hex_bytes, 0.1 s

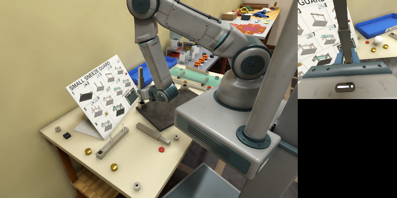R -47 498 813, -52 40 75, 82 1 57, 23. Base. Camera 630, -1 56 83, 100 2 0

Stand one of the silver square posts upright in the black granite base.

7C6809805800800800FFF800800800
